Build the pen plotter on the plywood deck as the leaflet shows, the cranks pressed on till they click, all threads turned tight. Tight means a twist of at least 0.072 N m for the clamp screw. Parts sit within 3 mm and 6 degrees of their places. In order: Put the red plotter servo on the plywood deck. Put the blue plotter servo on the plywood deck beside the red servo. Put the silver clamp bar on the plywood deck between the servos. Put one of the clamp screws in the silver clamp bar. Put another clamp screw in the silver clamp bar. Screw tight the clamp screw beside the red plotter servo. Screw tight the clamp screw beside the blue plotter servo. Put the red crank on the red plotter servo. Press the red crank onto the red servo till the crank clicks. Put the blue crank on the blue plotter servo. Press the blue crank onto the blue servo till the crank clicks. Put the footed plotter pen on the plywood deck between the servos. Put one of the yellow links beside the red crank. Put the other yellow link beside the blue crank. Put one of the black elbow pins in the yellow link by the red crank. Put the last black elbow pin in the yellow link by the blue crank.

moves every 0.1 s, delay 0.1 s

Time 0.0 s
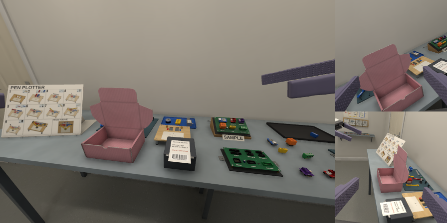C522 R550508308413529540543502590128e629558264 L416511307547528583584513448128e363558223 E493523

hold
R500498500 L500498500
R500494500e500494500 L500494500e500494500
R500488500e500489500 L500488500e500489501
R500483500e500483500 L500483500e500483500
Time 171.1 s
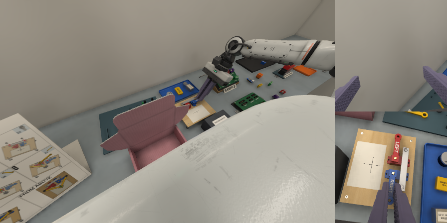C553 R540613354463590479451500587021e612535312 L393500273511528595598513485128e377548175 E470554

hold
hold
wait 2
R500491500
R499484500
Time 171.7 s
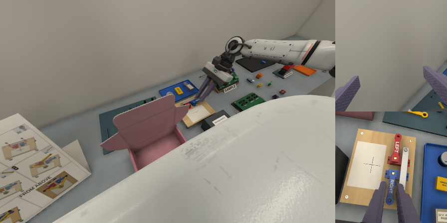C553 R540611354463590479451500587021e612535312 L393500273511528595598513485128e377548175 E470554

R497487498
R493495496500500500497
R488501494
R484503492500500500495
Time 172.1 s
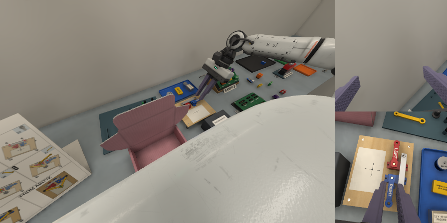C553 R537609353463590479451500587018e612535312 L393500273511528595598513485128e377548175 E470554

R484503491
R485502491
R491501495
hold
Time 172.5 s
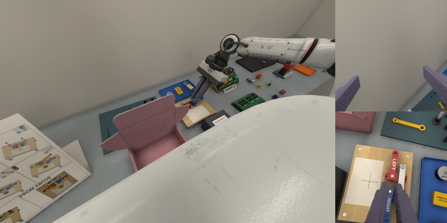C553 R531610349463590479451500587016e610535313 L393500273511528595598513485128e377548175 E470554

R500500500
R500500500500500500484
hold
hold
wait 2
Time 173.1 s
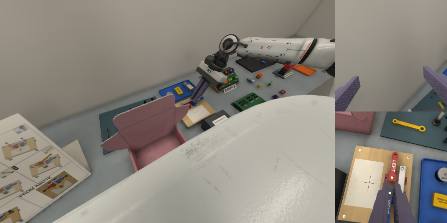C553 R531610349463590479451500587000e610535313 L393500273511528595598513485128e377548175 E470554

hold
R500501500
R500505500
R500510500
R500510500
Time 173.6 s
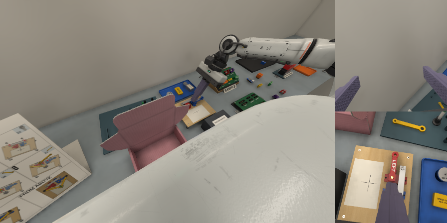C553 R531612349463590479451500587000e610535314 L393500273511528595598513485128e377548175 E470554

R500508500
R500509500
R500512500
R500515500
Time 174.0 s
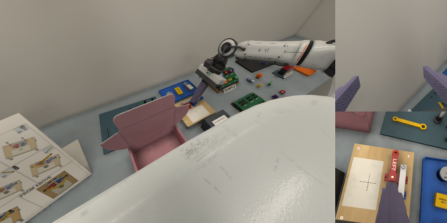C553 R531613350462590479451500587000e610535314 L393501273511528595598513485128e377548175 E470554

R500517500
hold
R500518500
hold
hold
